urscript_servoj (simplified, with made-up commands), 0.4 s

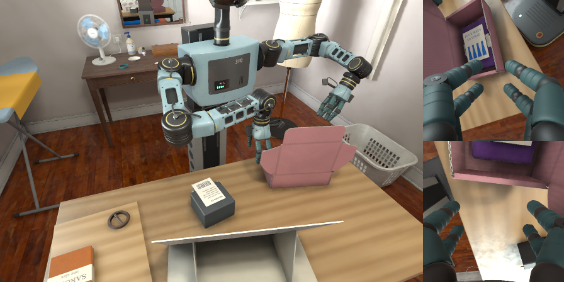R joints 73 23 -82 114 76 -97 107, 361 -13 905, 1 1 -100, 95 -31 1, 84, tips 19 -50 131, 19 50 131, -19 50 131, -19 -51 131. L joints 73 92 -74 113 125 -77 -28, 385 301 984, -1 -59 -81, -71 58 -41, 27, tips 19 22 131, 19 -22 131, -19 -22 131, -19 22 131. Torso joints 678. Base. Camera 944 -529 1520, -71 38 -60, 48 88 -2
right: servoj([1.2808, 0.4076, -1.4321, 1.9926, 1.3212, -1.6858, 1.8666])
right: rq_move(63)
right: set_thumb([0.019, -0.050, 0.131])
right: set_index([0.019, 0.050, 0.131])
right: set_middle([-0.019, 0.050, 0.131])
right: set_ring([-0.019, -0.051, 0.131])
left: servoj([1.2741, 1.6046, -1.2859, 1.9681, 2.1737, -1.3514, -0.4969])
left: rq_move(192)
left: set_thumb([0.019, 0.022, 0.131])
left: set_index([0.019, -0.022, 0.131])
left: set_middle([-0.019, -0.022, 0.131])
left: set_ring([-0.019, 0.022, 0.131])
set_torso([0.678])
set_base([0.000, 0.000, 0.0000])

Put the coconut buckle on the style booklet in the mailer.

right: servoj([1.2607, 0.8469, -1.4021, 2.2891, 1.3751, -1.6581, 1.6459])
right: rq_move(62)
right: set_thumb([0.019, -0.051, 0.131])
right: set_index([0.019, 0.051, 0.131])
right: set_middle([-0.019, 0.051, 0.131])
left: servoj([1.2737, 1.6035, -1.2861, 1.9669, 2.1721, -1.3519, -0.4969])
left: rq_move(193)
left: set_thumb([0.019, 0.023, 0.131])
left: set_ring([-0.019, 0.022, 0.130])
set_base([0.000, 0.000, 0.0001])
